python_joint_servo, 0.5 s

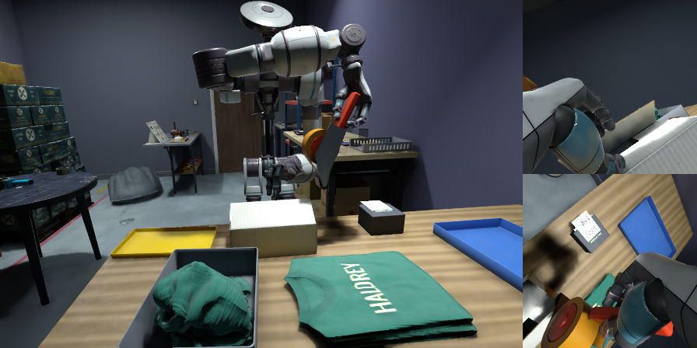R joints 97 7 -81 97 68 -98 -14, 605 160 404, 41 -59 -70, 8 78 -61, 17, tips 20 41 153, 31 78 154, 7 79 154. L joints -4 8 -27 121 -25 -19 26, 545 -52 145, 74 -27 -62, -58 21 -79, 41, tips 23 -27 153, 30 -88 154, 6 -88 155. Torso joints 562. Base. Camera 1473 -172 473, -96 8 -26, 9 100 -3
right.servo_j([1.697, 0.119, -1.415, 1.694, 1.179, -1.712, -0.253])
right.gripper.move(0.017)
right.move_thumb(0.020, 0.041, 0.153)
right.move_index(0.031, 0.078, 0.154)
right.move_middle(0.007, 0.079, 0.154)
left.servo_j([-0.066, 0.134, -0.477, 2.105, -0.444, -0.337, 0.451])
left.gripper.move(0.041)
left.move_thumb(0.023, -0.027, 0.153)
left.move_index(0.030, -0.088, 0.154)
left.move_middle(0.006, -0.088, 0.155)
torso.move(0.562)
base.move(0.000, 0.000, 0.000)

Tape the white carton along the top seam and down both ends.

right.servo_j([1.773, 0.307, -1.453, 1.806, 1.269, -1.708, -0.265])
right.gripper.move(0.002)
right.move_thumb(0.023, 0.069, 0.142)
right.move_index(0.030, 0.063, 0.149)
right.move_middle(0.007, 0.068, 0.150)
left.servo_j([-0.044, 0.143, -0.485, 2.105, -0.429, -0.363, 0.449])
left.gripper.move(0.095)
left.move_thumb(0.017, 0.013, 0.149)
left.move_index(0.030, -0.102, 0.154)
left.move_middle(0.006, -0.102, 0.155)
torso.move(0.561)
